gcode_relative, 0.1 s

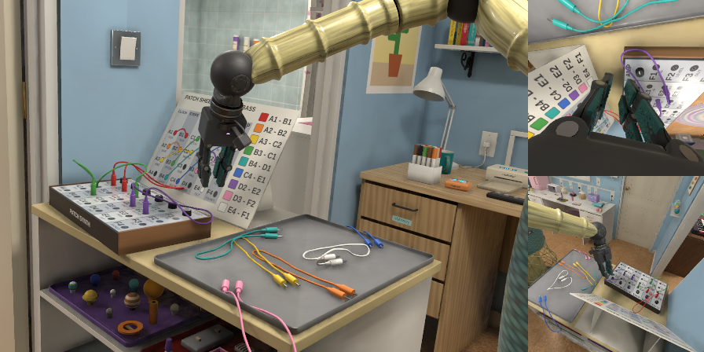R 836 -14 956, 37 -13 -92, 35 94 1, 22. Base. Camera -20 678 1217, 69 -68 -23, -69 -72 8

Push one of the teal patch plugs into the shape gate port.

G91 G1 X-6.8 Y-6.0 Z-2.4 A-1.3 B-2.2 C-7.6 S22.0
